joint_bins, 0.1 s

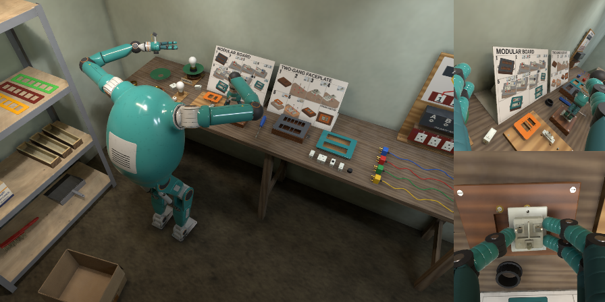R joints 78 67 -56 105 86 -92 -39, 474 -238 888, -2 1 -100, -7 100 1, 29, tips 0 -24 145, 12 22 146, -12 22 147. L joints 35 88 -8 118 133 -17 71, 532 213 1164, 64 -76 -7, -70 -62 35, 126, tips 0 75 145, 12 -74 147, -12 -74 147. Torso joints 446. Base. Camera -862 -991 2171, 58 35 -73, 51 -86 0

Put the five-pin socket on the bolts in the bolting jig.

129 126 128 123 132 126 125 29 128 128 128 128 128 128 128 128 128 128 128 128 128 128 128 128 255 128 128 128 128 128 128 128 128 128 128 128 128 128
